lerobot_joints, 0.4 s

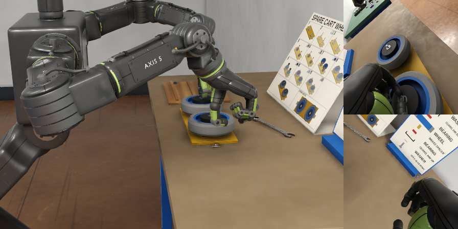R joints 84 87 -67 117 88 -70 16, 425 -364 120, 0 0 -100, 96 27 0, 13, tips 18 27 107, 17 67 107, 7 43 74, -10 40 66, -22 39 59. L joints 101 48 -102 106 118 -53 -38, 428 101 48, -1 0 -100, -5 100 0, 3, tips 17 -33 106, 18 -57 109, 6 -45 63, -10 -43 55, -22 -42 51. Torso joints 332. Base. Camera 200 -1458 508, 8 95 -31, 100 -9 -2
{"right_j1.pos": 84.3, "right_j2.pos": 86.7, "right_j3.pos": -67.2, "right_j4.pos": 117.0, "right_j5.pos": 87.8, "right_j6.pos": -69.9, "right_j7.pos": 16.0, "right_grip.pos": 14, "right_thumb_x.pos": 17.5, "right_thumb_y.pos": 26.8, "right_thumb_z.pos": 106.9, "right_index_x.pos": 17.3, "right_index_y.pos": 66.6, "right_index_z.pos": 107.4, "right_middle_x.pos": 6.5, "right_middle_y.pos": 43.1, "right_middle_z.pos": 74.0, "right_ring_x.pos": -9.5, "right_ring_y.pos": 40.2, "right_ring_z.pos": 65.6, "right_little_x.pos": -21.6, "right_little_y.pos": 39.3, "right_little_z.pos": 59.4, "left_j1.pos": 101.2, "left_j2.pos": 47.9, "left_j3.pos": -102.2, "left_j4.pos": 106.3, "left_j5.pos": 118.2, "left_j6.pos": -53.4, "left_j7.pos": -37.9, "left_grip.pos": 3, "left_thumb_x.pos": 17.4, "left_thumb_y.pos": -33.4, "left_thumb_z.pos": 106.5, "left_index_x.pos": 18.3, "left_index_y.pos": -57.1, "left_index_z.pos": 108.5, "left_middle_x.pos": 6.2, "left_middle_y.pos": -45.1, "left_middle_z.pos": 63.0, "left_ring_x.pos": -10.4, "left_ring_y.pos": -43.3, "left_ring_z.pos": 55.4, "left_little_x.pos": -22.0, "left_little_y.pos": -42.0, "left_little_z.pos": 50.6, "t1.pos": 332.0, "forward.pos": 0.0, "left.pos": 0.0, "turn_left.pos": 0.0}

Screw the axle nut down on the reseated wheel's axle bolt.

{"right_j1.pos": 84.7, "right_j2.pos": 86.6, "right_j3.pos": -66.9, "right_j4.pos": 116.8, "right_j5.pos": 88.1, "right_j6.pos": -70.5, "right_j7.pos": 15.9, "right_grip.pos": 14, "right_thumb_x.pos": 17.0, "right_thumb_y.pos": 26.5, "right_thumb_z.pos": 106.2, "right_index_x.pos": 17.0, "right_index_y.pos": 66.7, "right_index_z.pos": 107.4, "right_middle_x.pos": 6.5, "right_middle_y.pos": 43.2, "right_middle_z.pos": 74.0, "right_ring_x.pos": -9.5, "right_ring_y.pos": 40.2, "right_ring_z.pos": 65.7, "right_little_x.pos": -21.3, "right_little_y.pos": 39.5, "right_little_z.pos": 59.6, "left_j1.pos": 94.4, "left_j2.pos": 33.5, "left_j3.pos": -94.1, "left_j4.pos": 85.4, "left_j5.pos": 130.9, "left_j6.pos": -86.3, "left_j7.pos": -87.2, "left_grip.pos": 0, "left_thumb_x.pos": 17.7, "left_thumb_y.pos": -37.5, "left_thumb_z.pos": 104.0, "left_index_x.pos": 19.5, "left_index_y.pos": -49.7, "left_index_z.pos": 104.7, "left_middle_x.pos": 6.3, "left_middle_y.pos": -44.4, "left_middle_z.pos": 62.9, "left_ring_x.pos": -10.6, "left_ring_y.pos": -43.7, "left_ring_z.pos": 55.2, "left_little_x.pos": -21.6, "left_little_y.pos": -41.9, "left_little_z.pos": 50.6, "t1.pos": 328.9, "forward.pos": -0.1, "left.pos": 0.1, "turn_left.pos": 0.0}
